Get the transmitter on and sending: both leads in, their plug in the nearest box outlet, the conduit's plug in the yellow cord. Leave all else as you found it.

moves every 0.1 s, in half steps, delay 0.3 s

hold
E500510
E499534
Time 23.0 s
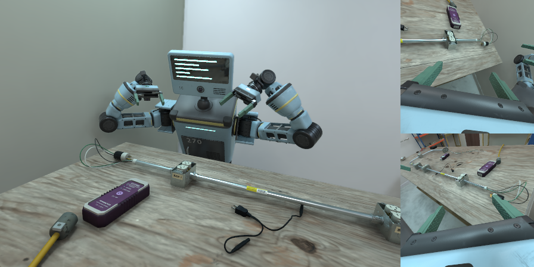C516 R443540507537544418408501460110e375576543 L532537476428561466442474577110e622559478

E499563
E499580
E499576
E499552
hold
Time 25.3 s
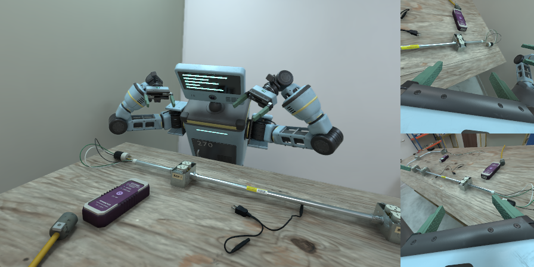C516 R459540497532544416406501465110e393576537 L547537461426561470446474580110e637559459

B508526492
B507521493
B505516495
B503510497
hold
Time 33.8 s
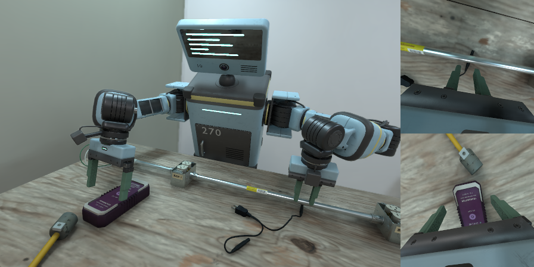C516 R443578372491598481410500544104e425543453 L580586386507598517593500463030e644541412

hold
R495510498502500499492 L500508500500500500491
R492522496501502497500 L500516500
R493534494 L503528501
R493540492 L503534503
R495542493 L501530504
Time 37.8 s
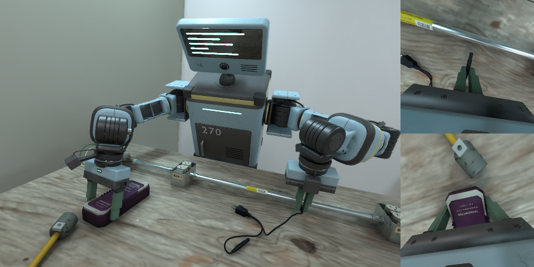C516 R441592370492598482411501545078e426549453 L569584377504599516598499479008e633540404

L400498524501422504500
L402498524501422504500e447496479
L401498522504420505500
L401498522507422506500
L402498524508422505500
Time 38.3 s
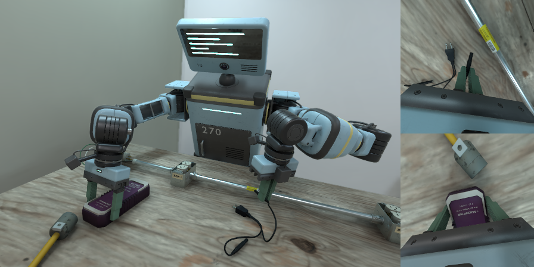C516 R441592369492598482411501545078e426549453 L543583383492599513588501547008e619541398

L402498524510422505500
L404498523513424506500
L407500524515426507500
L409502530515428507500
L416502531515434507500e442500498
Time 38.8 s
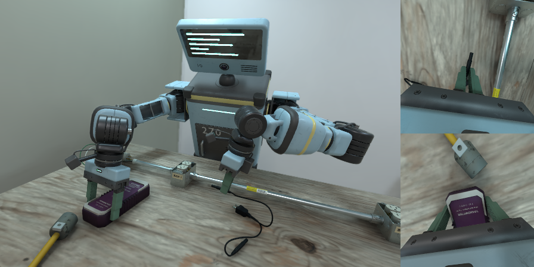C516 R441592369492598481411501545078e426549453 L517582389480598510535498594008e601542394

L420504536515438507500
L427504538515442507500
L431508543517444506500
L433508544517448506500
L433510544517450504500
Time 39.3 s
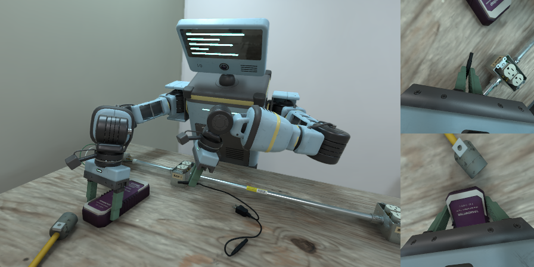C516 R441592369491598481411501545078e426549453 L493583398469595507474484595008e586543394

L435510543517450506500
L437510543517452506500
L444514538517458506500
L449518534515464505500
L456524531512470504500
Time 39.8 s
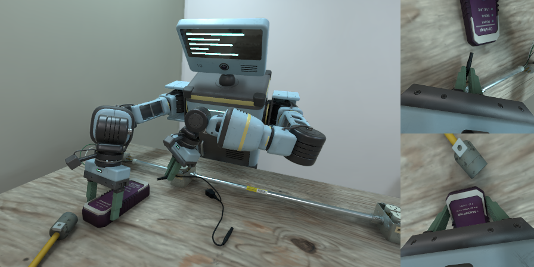C516 R441592370491598481411501545078e426549453 L475586409461592505435469569008e571546397

L462524525510476503500
L474518512505486502500
L485510501503494503500
L495504498503496501500
L497502499
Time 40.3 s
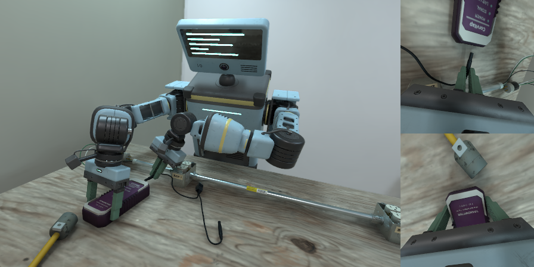C516 R441592370491598481411501545078e426549453 L463591418456590503420460544008e562551400

L497500499
hold
hold
L499500496502502499500
L498500494506504498500
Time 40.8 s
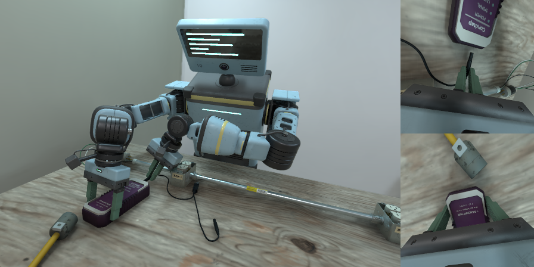C516 R441592370491598481411501545078e426549453 L462592417456590503419458542008e561551401

L497502493509504495500
L497502491511506494500
L496500489507504497500
L496500489
L494500489
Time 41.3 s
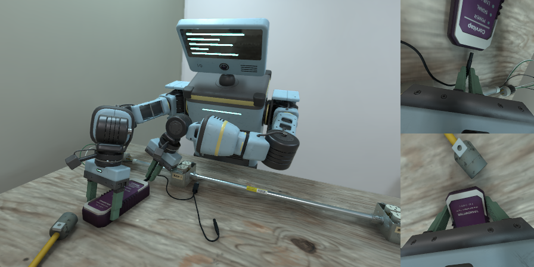C516 R441592370491598481411501545078e426549453 L461592416458590509419459542008e560552401

R500500500 L493500488
L494500485
L494500485
hold
hold
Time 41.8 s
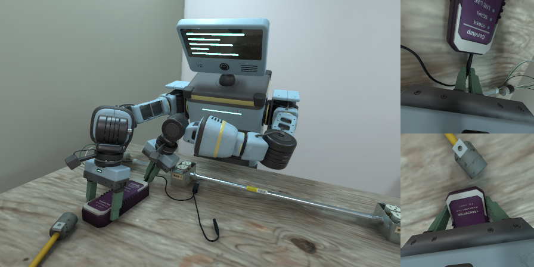C516 R441592369492598481411501545078e426549453 L460592414460591513419458542008e559552402

L499500492
L501500497
L503498501
hold
L502498499
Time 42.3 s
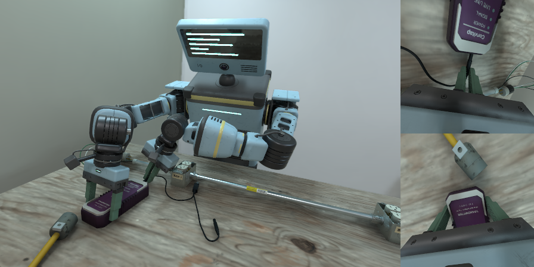C516 R441592369492598481411501545078e426549453 L460592414459591512419458542008e559552402

L501500497
L497500493
L494500489
hold
hold
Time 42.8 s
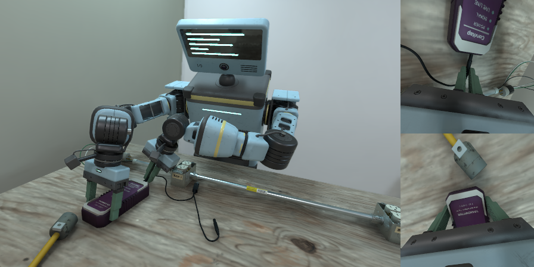C516 R441592369491598481411501545078e426549453 L460592414459590511419458542008e559552401

hold
L495500493
L493500488
L491502482498498501500
L489502476496498501500
L484502470494498502500
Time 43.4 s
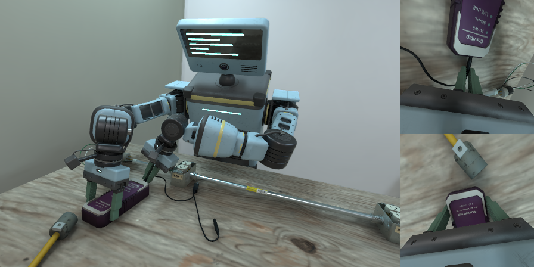C516 R441592369492598481411501545078e426549453 L460592412459591512419458542008e558551402

L483502466495496504500
L485500465493496505500
L487498464
hold
hold
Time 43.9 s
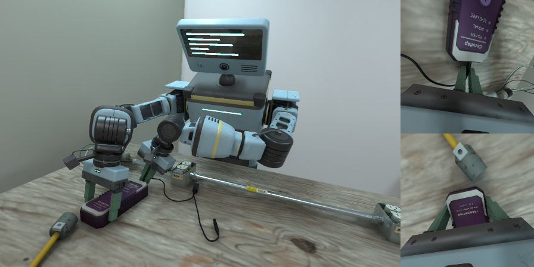C516 R440591368491597480411501545078e426549453 L457592410460591512420458542008e556551403

L497496475
L500496483493494505500
L507496495494496502500
L511496507496496501500
L510496509498498501500
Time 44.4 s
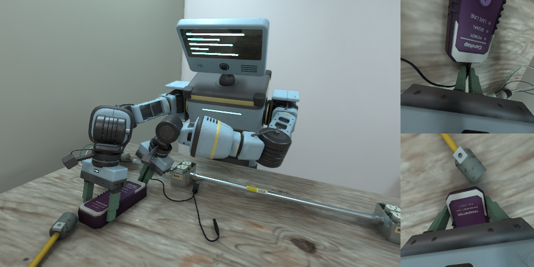C516 R439591368491597479411501545078e426549453 L457592409460591512420458543008e556551403

L508496510
L506498511
hold
hold
L503498509
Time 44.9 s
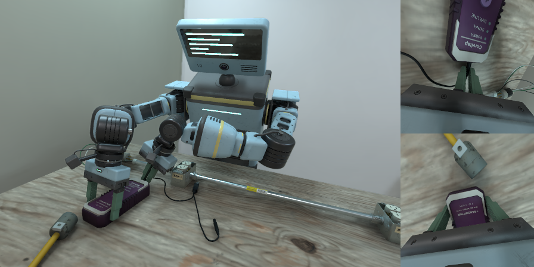C516 R441591369491598481411501546078e426549453 L459592411459591511419458542008e558551402

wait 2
L500500506502502499512
L500500504
L498500501
L498500494
hold
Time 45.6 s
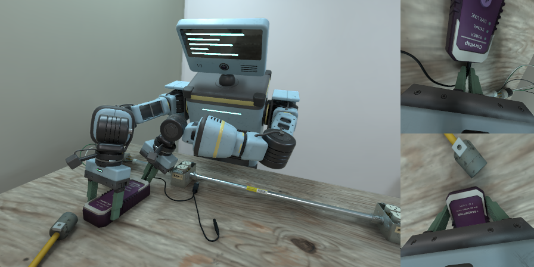C516 R441591370491598481411501546078e426549453 L459592412459591511419458542018e558551402

L501498497
L506488498
L511476496
L519462493
L527452488499498498510
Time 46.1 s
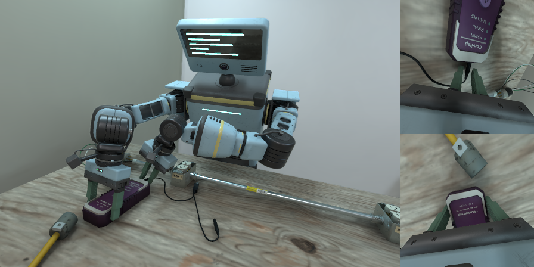C516 R441591370491598481411501545078e426550454 L459591411459591511419458542020e558551402

L540458475500490494500
L553470463500484487500
L562484449500478483500e539470485
L568492443499472481500
L572494437499470479500
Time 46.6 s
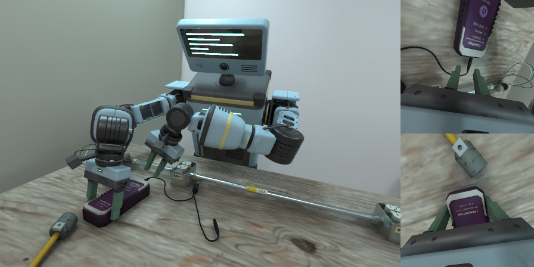C516 R441591370491598481411501545078e426550454 L467581407461592509416461538030e565545398

L572494437496470478500
L572494437495470481500
L573494439495470481500
L575494438495468481500
L572494437493468481500
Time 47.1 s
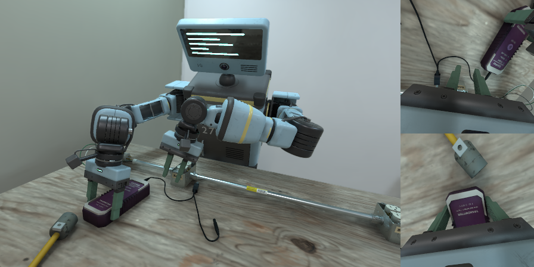C516 R441591370491598481411501545078e426549454 L486578391478597499404478515030e575538395

L572494437491470482500
L573494439489470483500
L565500444491472486500
L553512453491478488500
L534532466495486491500
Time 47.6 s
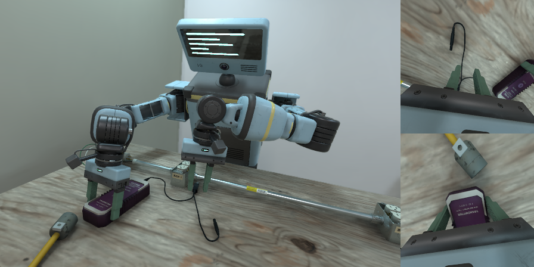C516 R441591370491598481411501545078e426549454 L506577374496599489401494487030e584533394

L516548479497494497500
L505546490
L502530495
L499516498500500500500
L500508500
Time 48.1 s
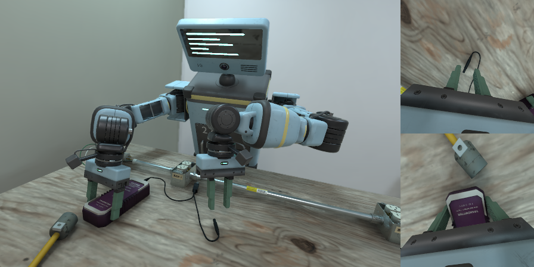C516 R441591370491598481411501545078e426549454 L516584365505598483404500473030e588536394

hold
hold
hold
L498502501497506499491
L497504503496512500500
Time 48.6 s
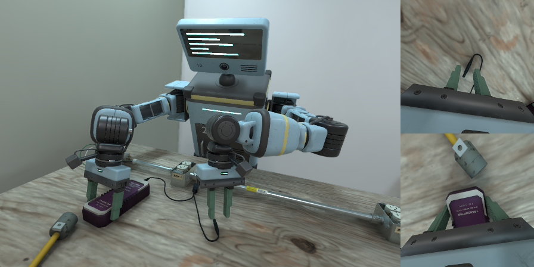C516 R441591370491598481411501545078e426549454 L517587364505598483404500473030e588538394

L495506504491520499500
L493512505489524498500
L494522502490518497500
L499530496495510498500
L499530492
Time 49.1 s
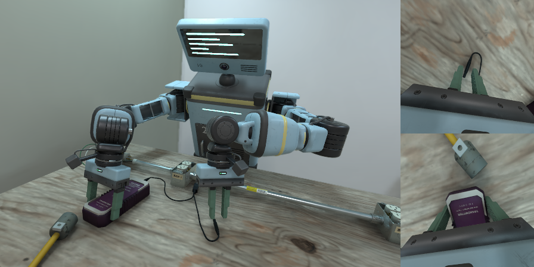C516 R441591370491598481411501545078e426549454 L516588365503597477401500486021e589538394

L500526494500502500500
L500518496
L500510496
hold
L500502500
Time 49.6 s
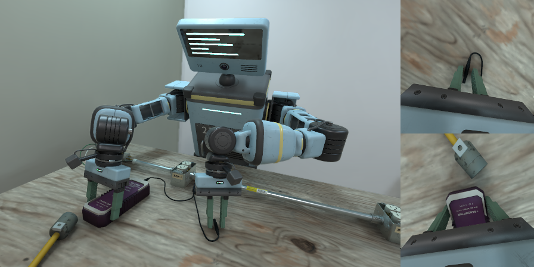C516 R441591370491598481411501545078e426549454 L515595364503597474400501491021e589541394

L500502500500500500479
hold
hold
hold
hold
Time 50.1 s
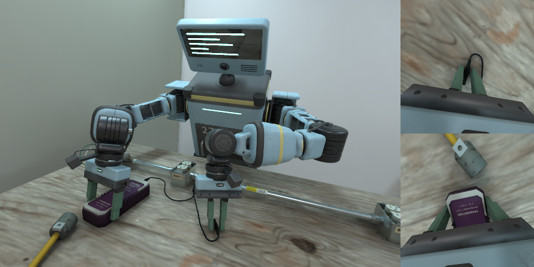C516 R441591369491598481411501545078e426549454 L516596364503597474400501491009e589541394

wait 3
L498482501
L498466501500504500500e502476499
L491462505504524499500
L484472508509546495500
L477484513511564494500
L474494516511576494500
